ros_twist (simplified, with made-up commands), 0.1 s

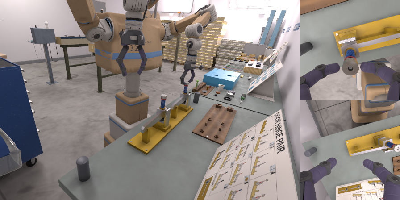R 357 -292 1147, 0 0 -100, 12 99 0, 50, tips 0 -33 146, 0 33 147. L 329 163 1000, 0 0 -100, -1 -100 0, 34, tips 0 26 130, 0 -25 130. Base. Camera 829 -672 1311, -63 65 -42, 69 72 8

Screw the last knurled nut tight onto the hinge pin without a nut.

right_twist: {linear: {x: 0.000, y: 0.000, z: 0.000}, angular: {x: 0.00, y: 0.00, z: 0.00}}
right_gripper: {position: 0.050}
right_thumb: {thumb_x: 0.000, thumb_y: 0.000, thumb_z: 0.000}
right_index: {index_x: 0.000, index_y: 0.000, index_z: 0.000}
left_twist: {linear: {x: 0.001, y: -0.006, z: 0.001}, angular: {x: -0.03, y: 0.03, z: 2.20}}
left_gripper: {position: 0.034}
left_thumb: {thumb_x: 0.000, thumb_y: 0.000, thumb_z: 0.000}
left_index: {index_x: 0.000, index_y: 0.000, index_z: 0.000}
cmd_vel: {linear: {x: 0.000, y: 0.000}, angular: {z: 0.00}}
